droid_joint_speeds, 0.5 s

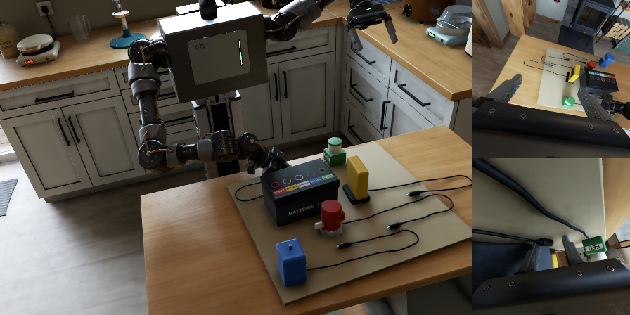R joints 51 11 -65 95 -47 -35 -112, 532 119 28, 34 70 -64, -90 43 0, 43. L joints 20 109 21 139 -69 3 -33, 425 446 389, 77 -2 -64, -2 -100 1, 110. Torso joints 734. Base. Camera 1554 -281 939, -79 16 -59, 28 95 -12

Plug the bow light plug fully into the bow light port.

[0.00, 0.01, 0.00, 0.00, 0.00, 0.00, 0.00, 1.00, 0.00, 0.00, 0.00, 0.00, 0.00, 0.00, 0.00, 0.00, 0.000, 0.000, 0.000, 0.000]
